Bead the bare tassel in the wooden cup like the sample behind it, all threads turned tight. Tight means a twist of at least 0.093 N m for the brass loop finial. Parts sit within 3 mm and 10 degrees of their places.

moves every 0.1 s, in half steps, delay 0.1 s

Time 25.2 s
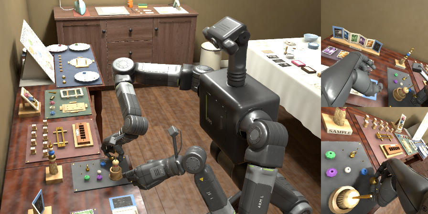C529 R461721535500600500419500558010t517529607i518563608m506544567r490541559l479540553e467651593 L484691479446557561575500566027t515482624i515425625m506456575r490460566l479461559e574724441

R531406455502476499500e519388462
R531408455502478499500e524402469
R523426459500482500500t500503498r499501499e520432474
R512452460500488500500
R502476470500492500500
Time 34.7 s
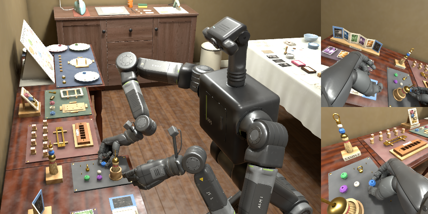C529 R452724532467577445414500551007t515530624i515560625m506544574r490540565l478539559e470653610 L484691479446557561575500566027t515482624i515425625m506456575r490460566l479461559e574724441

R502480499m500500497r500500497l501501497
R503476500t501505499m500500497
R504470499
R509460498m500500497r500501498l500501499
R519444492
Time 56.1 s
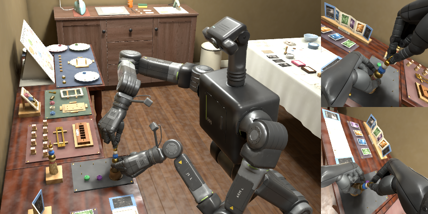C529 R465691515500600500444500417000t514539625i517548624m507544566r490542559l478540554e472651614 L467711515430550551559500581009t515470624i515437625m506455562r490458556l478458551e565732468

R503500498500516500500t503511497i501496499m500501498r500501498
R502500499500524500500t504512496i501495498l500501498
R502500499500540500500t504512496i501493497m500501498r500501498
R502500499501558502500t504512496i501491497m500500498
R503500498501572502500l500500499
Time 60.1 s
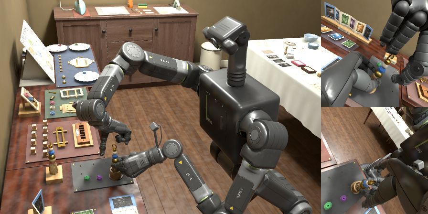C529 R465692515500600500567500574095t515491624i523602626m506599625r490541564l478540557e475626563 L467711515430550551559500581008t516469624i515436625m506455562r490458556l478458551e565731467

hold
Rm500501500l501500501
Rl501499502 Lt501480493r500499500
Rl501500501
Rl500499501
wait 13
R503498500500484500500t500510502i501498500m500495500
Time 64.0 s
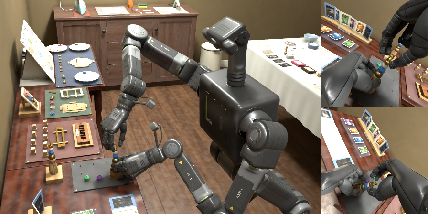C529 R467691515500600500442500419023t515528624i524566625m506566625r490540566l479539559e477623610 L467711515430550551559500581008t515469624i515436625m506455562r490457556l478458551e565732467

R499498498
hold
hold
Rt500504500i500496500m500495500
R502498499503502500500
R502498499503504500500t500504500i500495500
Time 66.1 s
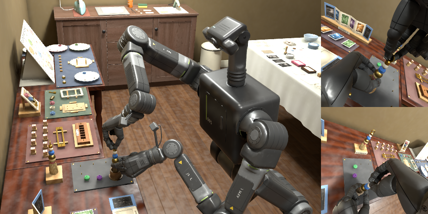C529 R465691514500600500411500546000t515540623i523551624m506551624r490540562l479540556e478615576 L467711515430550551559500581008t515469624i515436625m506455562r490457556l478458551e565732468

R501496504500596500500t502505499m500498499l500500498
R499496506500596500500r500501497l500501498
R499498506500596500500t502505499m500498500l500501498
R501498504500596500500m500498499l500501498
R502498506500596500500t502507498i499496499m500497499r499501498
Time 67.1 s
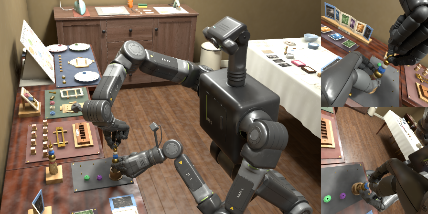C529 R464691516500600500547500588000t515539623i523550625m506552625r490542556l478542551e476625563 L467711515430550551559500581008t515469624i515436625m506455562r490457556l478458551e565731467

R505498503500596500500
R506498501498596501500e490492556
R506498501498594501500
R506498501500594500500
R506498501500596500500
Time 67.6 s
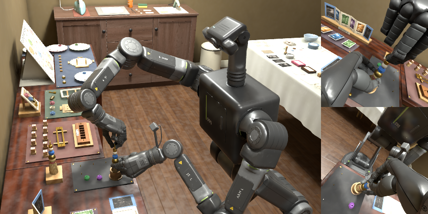C529 R466691517500600500599500516000t515539623i523550625m506552625r490543556l478542551e473625575 L467711515430550551559500581008t515469624i515436625m506455562r490457556l478458551e565732467

R506498501500596500500t502508498i499495498m499495498
R506498498498596501500t502509497e507488586
R505498496498596501500t502508498
R505498496498598501500t503509497e519482579
R502498496500598500500t502506499i499497499m500497499e521484572
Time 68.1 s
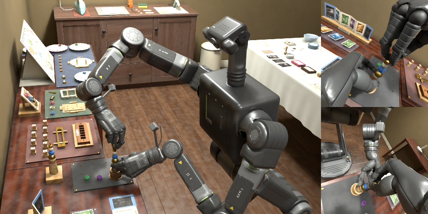C529 R467691517500600500578500438000t514540624i523549625m506551625r490543556l478542551e475621596 L467711515430550551559500581008t515469624i515436625m506455562r490457556l478458551e565731467

R502498496500598500500t502506498e524482563
R502498493498594501500
R504498492498584501500t503507498i499495498m500496498
R502498493498566501500t503508498
R501498494500540500500t502507498m500497499
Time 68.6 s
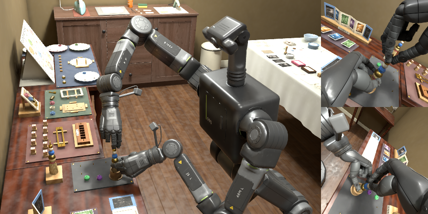C529 R467691516500600500510500401000t515539624i523549625m506551625r490543556l478542551e482611606 L467711515430550551559500581008t516469624i515436625m506455562r490457556l478458551e565731467

hold
R500498500
hold
hold
R502498499500492500500t501504499i500498499m500498499
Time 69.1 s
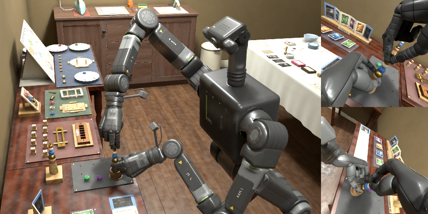C529 R467691515500600500492500400000t515539624i523549625m506551625r490543556l478542551e487603603 L467711515430550551559500581008t516469624i515436625m506455562r490457556l478458551e565731467

R502498499500482500500t500501500i500501500m500499500
R502498499500468500500t500499500m500501500
R502498499500456500500t500498500i500501500m500502500
R502498499500440500500t500497500i500502500m500503500
R500498500500426500500t500497500i500503500m500504500
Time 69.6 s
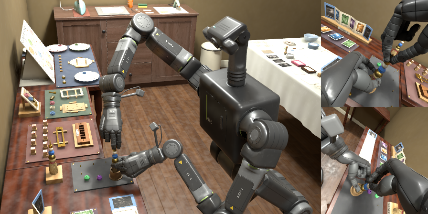C529 R467691515500600500512500401000t514538624i523551625m506552625r490543556l478542551e482612606 L467711515430550551559500581008t516469624i515436625m506455562r490457556l478458551e565731467

R500498500500408500500t500492500i501512500m500511500r500498504l501498502
R500498497500396500500t501489500i501517500m500514500l500499503
R502500496500390500500t501492500i499517499r500498507l501498506
R505500496500388500500i499507500r500500504l500500504
R506498498502388499500t500499500i500500501r500500504l500500502
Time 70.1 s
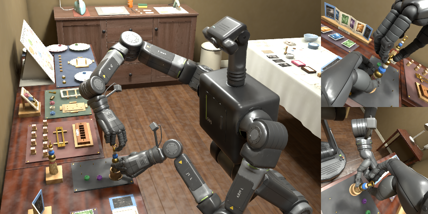C529 R466691515499600500579500438024t515527624i524567625m506566625r490541560l478540554e472628597 L467711515430550551559500581008t516469624i515436625m506455562r490457556l478458551e565731467

R504498499502388499500r500500502l500500502
R503498500501388502500r500500502
R503498500501388502500i500499500r500500502
R503498500501386502500l500500501e514498420
R503498500501388502500r500499501e518484432
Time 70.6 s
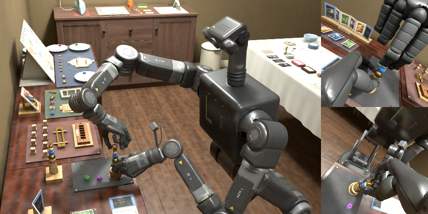C529 R467691515500600499596500530026t515526624i524567626m506568625r490541565l478540558e470634575 L467711515430550551559500581008t516469624i515436625m506455562r490457556l478458551e565731468

R503498500501388502500r500499501e525464445
R503498500501388502500e530450454
R500496500501388502500l501499501e529446469
R501498502501388502500
R501496502500386500500
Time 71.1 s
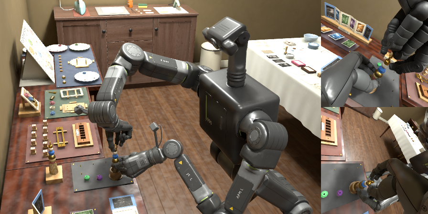C529 R467691515500600500531500595026t515526624i524567626m506568625r490540566l478540559e476626562 L468711515430550551559500581008t516469624i515436625m506455562r490457556l478458551e565732468

R503500500500388500500
R501498502500390500500
R501498502500390500500e500474548
R503496500500388500500
R503498500500390500500
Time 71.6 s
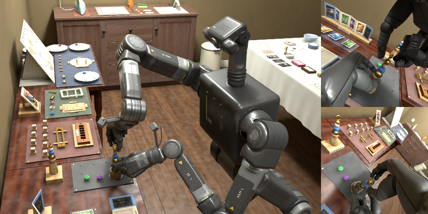C529 R467691515500600500438500579026t515526624i524567626m506568625r490540566l479539560e477619568 L467711515430550551559500581008t516469624i515436625m506455562r490457556l478458551e565732467

R503498500500388500500
R501498502500388500500
R501498502500388500500
R501498502500388500500
R501498502499390498500 Lt500480493
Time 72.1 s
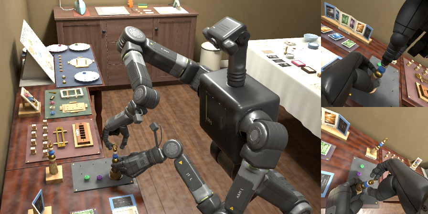C529 R467691515500600501400500494026t515526624i524567626m506568625r490540566l479539560e475619590 L467711515430550551559500581008t516469624i515436625m506455562r490457556l478458551e565732467

R500498500499390498500
R500498500497398500500
R500498500498406501500e510528561
R499498498498414501500
R500498497499422498500
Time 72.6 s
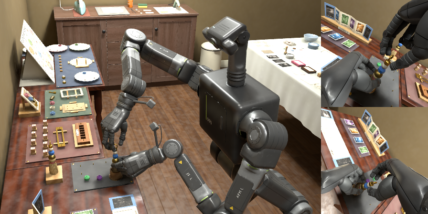C529 R467691515500600500437500423026t515526624i524567626m506568625r490540566l479539560e476628613 L467711515430550551559500581008t515469624i515436625m506455562r490457556l478458551e565732467

R500498497499442498500
hold
R502498499500490500500
hold
R502500499500500500500
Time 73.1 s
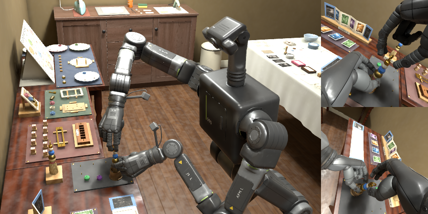C529 R467691515500600500480500402026t515526624i524567626m506568625r490540566l479539560e476632616 L467711515430550551559500581008t515469624i515436625m506455562r490457556l478458551e565732468

hold
hold
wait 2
Rt500505500i500494500m500495500
R504498499500502500500
R504500499500506500500t500505500i500494500m500495500
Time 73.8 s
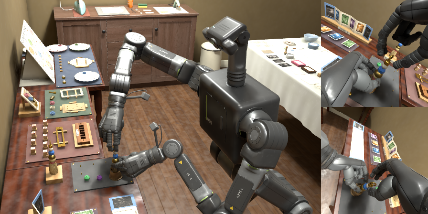C529 R467691515500600500480500402026t515526624i524567626m506568625r490540566l479539560e476633616 L467711515430550551559500581008t515469624i515436625m506455562r490457556l478458551e565732468

R503500500501508502500t500504500i500494500m500495500
R502498499501514502500t500504500i500494500m500495500
R500496497500522500500t500504500i500493500m500495500
R502498496500538500500t500504500i500493500m500495500
R502498496500554500500t500504500i500494499m500495500
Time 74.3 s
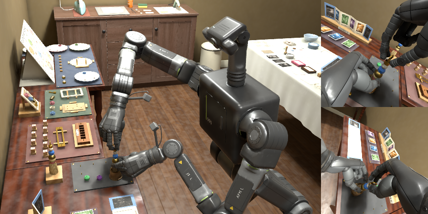C529 R467691515500600500470500404008t515534624i524556626m506558625r490540566l479539560e476631616 L467711515430550551559500581008t515469624i515436625m506455562r490457556l478458551e565732468

R500498497500570500500t500504500m500495500e500468464
R499498496500584500500t500501499i499497499m500499499
R498498494500592500500t500506498i499497499m500497498r500500499l500500499
R496498495500594500500t501511496i498494498m499495497r500500497l500500497
R498498497500596500500t502513496i498494498m499494497l501500497e499464404 Lt502480493
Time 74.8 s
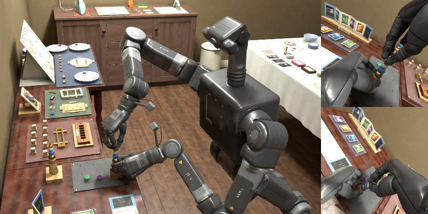C529 R467691515500600500421500438001t515536624i524550625m507555626r490540566l479539559e475624606 L467711515430550551559500581008t515469624i515436625m506455562r490457556l478458551e565732468

R496498498500598500500r500500497
R497498500501598502500i498493498m500495498r500500497l501501497
R497498500500598500500
R498498501500596500500t501504498i499496498m500497499r500500497
R497498502502596499500t501504499r500500497l500500498
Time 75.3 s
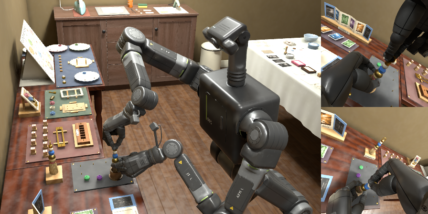C529 R465691514500600500401500517000t515541623i522545624m506553624r490540561l479540555e475618584 L467711515430550551559500581008t515469624i515436625m506455562r490457556l478458551e565732468

R498498504502596499500t502506498l500500498e507506434
R500498503500594500500r500501497l500500498
R501498504501594502500l500501498e507508451
R499498506500596500500e514496453
R501498504500596500500t503508498m500496499r499501499
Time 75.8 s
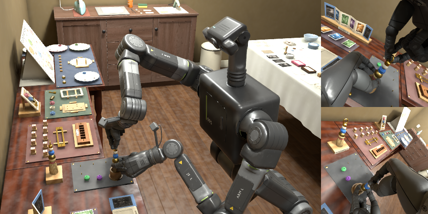C529 R465691515500600500446500584000t513541623i522542623m506552625r490541557l479540552e476621568 L468711515430550551559500581009t515469624i515437625m506455562r490457556l478458551e565732468

R501498504500596500500t503509497i500501500m500496498l500501500
R502498506500594500500t503510497m500495498r499502499
R502498506500596500500
R504498505500596500500i501501501m499494498e491518505
R504498505500594500500t503506498i501502501m499496498
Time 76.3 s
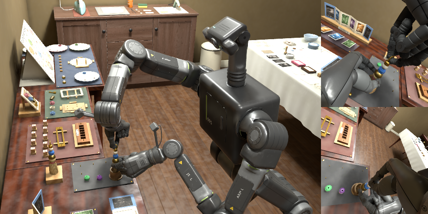C529 R465691516500600500525500597000t512542623i521541622m507553625r490542556l478542551e476624562 L468711515430550551559500581009t515469624i515437625m506455562r490457556l478458551e565732467

R505498503498594501500t503502500i502503502m500497499
R505498503498596501500r500500501l500500501
R505498503500596500500t502503499
R505498503500596500500t501505498r500500501
R507498502500596500500t501506498i500501501m499496498
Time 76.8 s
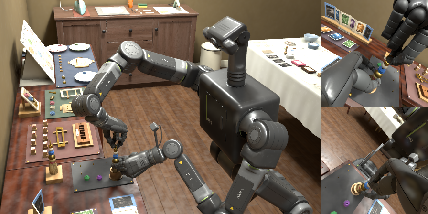C529 R465691517500600500588500547000t514541624i522543623m507553625r490542557l478542552e473627569 L468711515430550551559500581008t515469624i515437625m506455562r490457556l478458551e565732467

R507498502500594500500t501507498m499495498r500500499
R506498501500594500500t501508497i499500500l501500499 Lt503479493i503520493
R506498498498596501500t501506498r500501499
R506498498498596501500r500501499e516470582
R506498498500596500500t501506498
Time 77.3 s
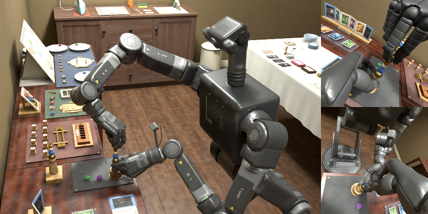C529 R466691517500600500595500467000t514542623i522543623m506553626r490543557l478542551e472624588 L467711515430550551559500581008t515469624i515436625m506455562r490457556l478458551e565732467

R505498496500596500500t502506498i501500500e522474574
R503498495498596501500e522482574
R503500495498596501500e524482563
R503498495498594501500t502503499i500502501m500497499e531464539
R502498493500584500500t502504499i500501501r500499501l500500501
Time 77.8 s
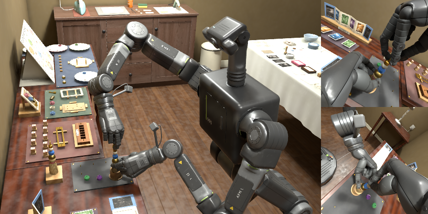C529 R467691516500600500548501412000t514542623i522543623m506552625r490543556l478542551e478618606 L467711515430550551559500581008t515469624i515436625m506455562r490457556l478458551e565732467

R502498493500568500500
R501498494500542500500m500496498
Rt502506498
Rt502507498i500499500m499495497r500501499
R500498500500500500500l500500499
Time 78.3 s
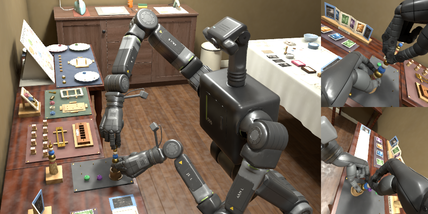C529 R467691515500600500493500400000t514542624i522543623m507553626r490542557l478542552e486605604 L468711515430550551559500581008t515469624i515436625m506455562r490457556l478458551e565732467

hold
R502498499500496500500t501504499i500499500m500497499
R502498499500490500500t501500500m501500500r500499500l500500501
R502498499500478500500t500499500i500501500m501501500
R502498499500464500500t501495500i501508501m500505500r500499502
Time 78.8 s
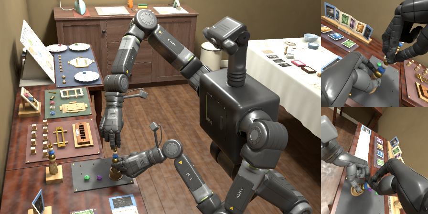C529 R467691515500600500494500400000t514542624i523543623m506552625r490543556l478542551e485606605 L467711515430550551559500581008t515469624i515436625m506455562r490457556l478458551e565732467

R502498499500448500500t502489500i502516502m500510500r500499504l501497503
R500498500500434500500t502484501i502521503m499514500l501499503
R502500499500418500500t501489500i501519501r500499506
R502500499500404500500t500495500i499514500r500499505l501498503e461562457
R503498498500394500500i499505500r500499505l501498503
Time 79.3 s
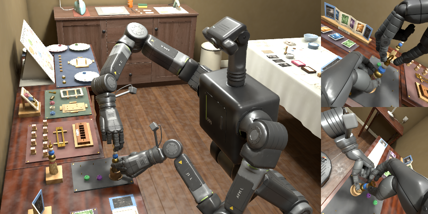C529 R467691516500600500542500409022t515527624i524563626m506566625r490541561l478540555e476622607 L467711515430550551559500581008t515469624i515436625m506455562r490457556l478458551e565732468

R503498498500388500500r500500502
R504498499500388500500r500500501l500500502
R503498500500388500500
R503498500501388502500e498512400
R504500499501388502500l500501501
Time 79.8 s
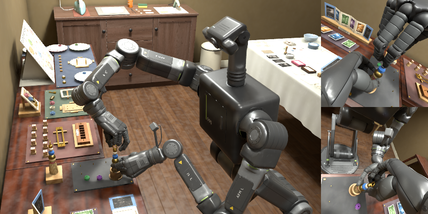C529 R467691515500600499598500480027t515526624i523568626m506568625r490540566l479538559e470632587 L467711515430550551559500581008t516469624i515436625m506455562r490457556l478458551e565732467

R504500499501388502500
R503498500501388502500
R500496500502388503500e519482434
R500498500502386503500e528458445
R503498500502388503500e533440458
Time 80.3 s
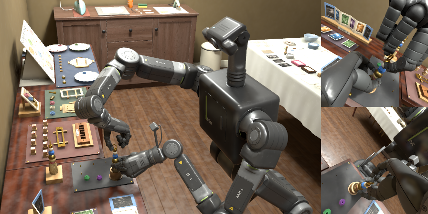C529 R467692515501600499573500569026t515526624i523568626m506568625r490540566l479539560e472633567 L467711515430550551559500581008t516469624i515436625m506455562r490457556l478458551e565732468

R504498502501388502500
R501498502500388500500
R498496501500388500500e508470514
R501498502500388500500
R504498502500388500500
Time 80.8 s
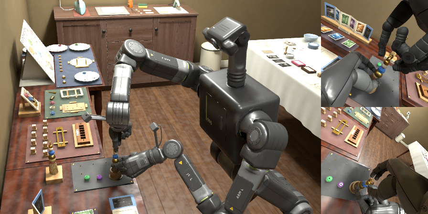C529 R467692515500600500485500599026t515526624i523568626m506568625r490540566l479539560e477623563 L467711515430550551559500581008t516469624i515436625m506455562r490457556l478458551e565732468

R503498500500390500500
R500496500500388500500
R501498502500390500500e495486575
R501498502500390500500
R503498500500390500500
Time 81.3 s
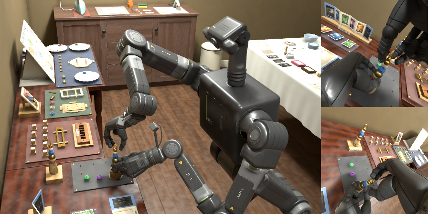C529 R467691515501600500414500551026t515526624i523568626m506568625r490540566l479539560e476618577 L467711515430550551559500581008t516469624i515436625m506455562r490457556l478458551e565732467

R503498500498388501500
R501498502498388501500
R501498502500390500500
R501498502500392500500
R502498499499400498500
